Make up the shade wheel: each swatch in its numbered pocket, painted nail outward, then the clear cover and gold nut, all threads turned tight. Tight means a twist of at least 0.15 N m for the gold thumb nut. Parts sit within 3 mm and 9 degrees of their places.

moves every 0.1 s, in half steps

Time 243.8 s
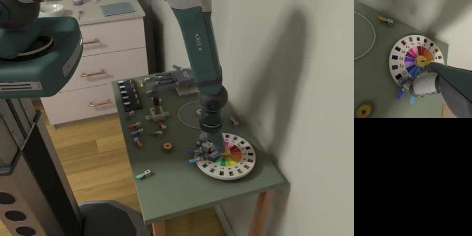C540 R511670408440580509579560488000t547547618i520548621m506533582e489528405

Rt502496501i500499500
Rt502496501
Rt501496501
Ri500500501
Rt501499501i500501500
hold
Rt501500500
Rt501498501
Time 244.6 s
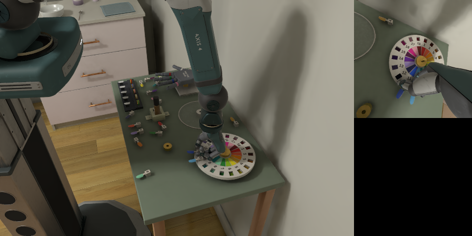C540 R511670408440580509579560488000t550541620i520547621m506533582e489528405

Ri500499500
R500498500t505498499i501500500
R500492500
R497482501
R488474501
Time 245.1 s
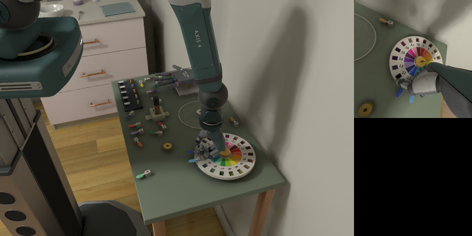C540 R511667408441580509579560488000t555539619i521547621m506533582e488526405

R477472503
R455478508500496500500
R432486516500492500500
R410492526499488502500
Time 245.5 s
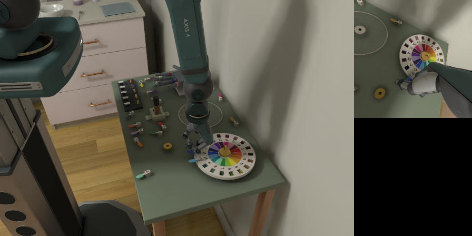C540 R499663410440580506580560492000t555539618i521548621m506533582e486519407

R395494535499482502500
R385496548500474500500
R381498557500468500500
R387498568499458502500
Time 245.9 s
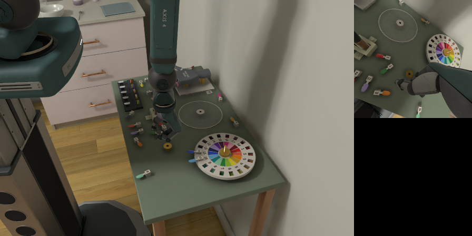C540 R475663421440580494580560508000t555539618i521548621m506533582e484515416

R393498579499448502500
R402500594500436500500
R414502606500428500500
R435504618500424500500
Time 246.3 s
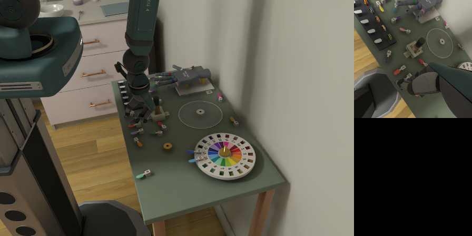C540 R456663440450580467567560544000t555539618i521548621m506533582e478516443

R458506624500426500500
R482510619500438500500
R503514606500454500500
R518522582500472500500
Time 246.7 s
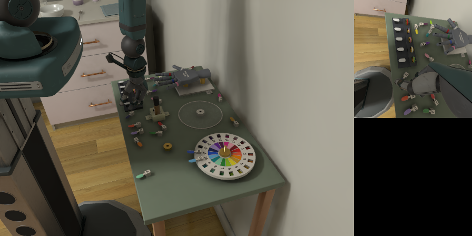C540 R454665463468580449543560567000t555539618i521548621m506533582e462517467

R521530557500486500500
R515530531
R508526512501498498500
R503518503
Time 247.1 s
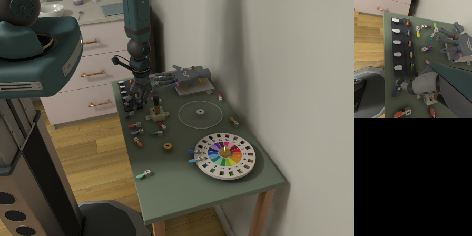C540 R456671469470580448540560569000t555539618i521548621m506533582e461523471

hold
R500502500
R501502498500500500500
hold
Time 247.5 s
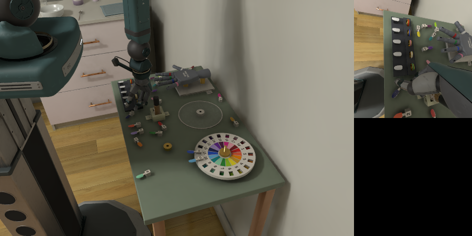C540 R457672469470580448540560569000t555539618i521548621m506533582e462524471

R500500500
Rt499506498
Rt500506498
hold
hold
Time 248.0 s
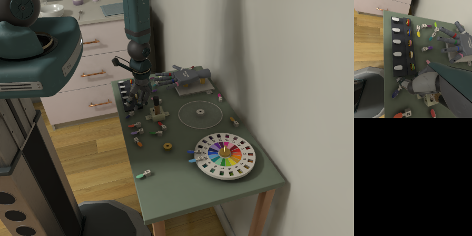C540 R457672469470580448540560569000t555544617i521548621m506533582e462524471

hold
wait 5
R498500495500502500500t500499500i500499500
R496502489500506500500
R497512488500506500500
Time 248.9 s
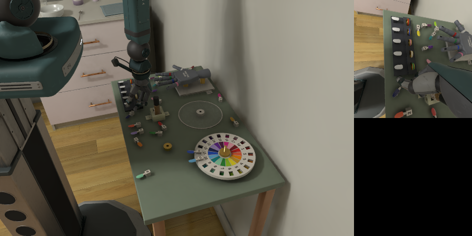C540 R456672468469580449541560568000t555545616i521547621m506533582e462524471

R496522489500504500500
R495524496i500501500
R496518500500502500500
R495510502
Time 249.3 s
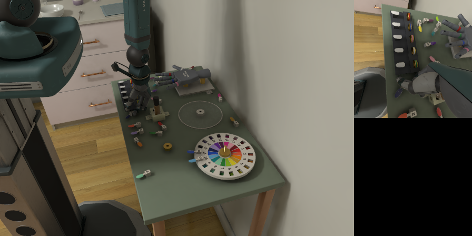C540 R455676467468580449543560567000t555544616i521547621m506533582e463529472

Ri500499500
hold
Ri500499500
Ri500501500
Ri500501500
Rt497501500
Rt497501501
Ri500499500
Rt497501500
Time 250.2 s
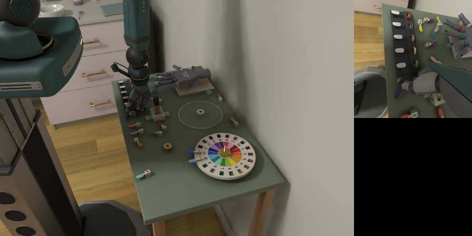C540 R455677467468580449543560567000t553545617i521547621m506533582e463529472

Rt497500501
Ri500501500
Rt497501500i500501500
Rt497502500
Rt497502500
Rt497503500i500499500
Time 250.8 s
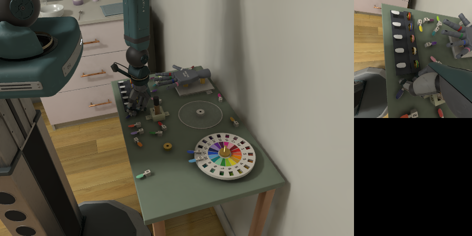C540 R455677467468580449543560567000t547547618i521547621m506533582e463529472

Rt497503500
hold
Rt498503499
R500498500
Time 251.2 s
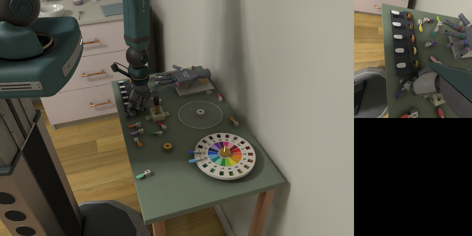C540 R455677467468580449543560567000t546548618i521547621m506533582e463529472

R500490500
R500482500
R498468499t498501500
R495456491500502500500
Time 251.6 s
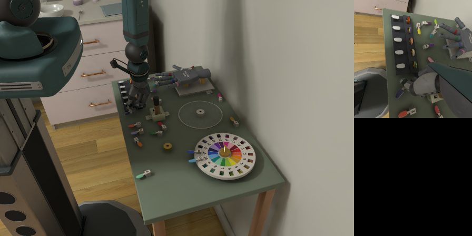C540 R455673467468580449543560567000t546549617i521547621m506533582e462525471

R487454466500512500500
R482460437500528500500
R493470403500554500500
R515482378499580502500
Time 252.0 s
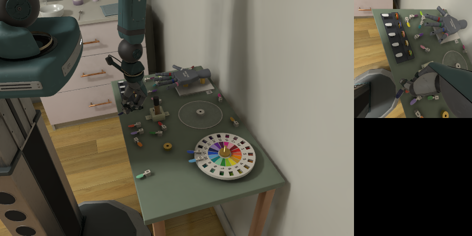C540 R452664452455580461561560552000t546548617i521547621m506533582e466517463

R548490371499598502500
R578496377499604502500
R600500393500596500500
R614502410500582500500
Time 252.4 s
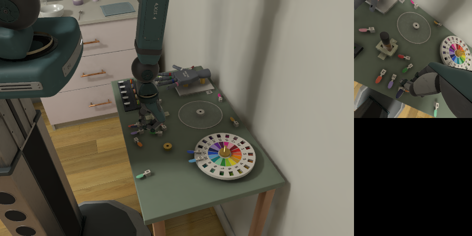C540 R468663429440580500580560500000t546548618i521547621m506533582e482516430

R626502429500566500500
R631502442500554500500
R629504454500540500500
R620504466501530498500
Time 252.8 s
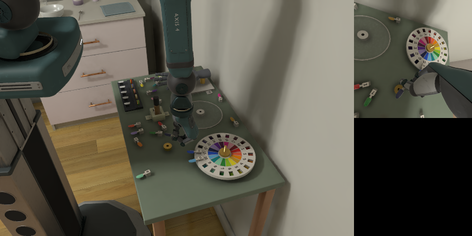C540 R492664419443579520574561473000t546548618i521547621m506533582e485517412

R599506478501520498500
R580508487501514498500
R553514493
R533516495501504498500
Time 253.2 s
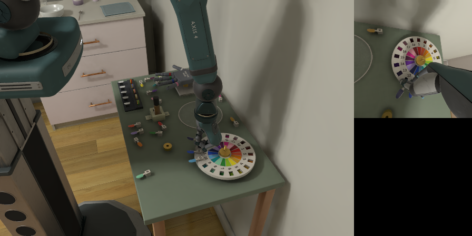C540 R510666415445579527571561465000t546548618i521547621m506533582e487523409

R514512498
R504506500
hold
R499502502500500500500
hold
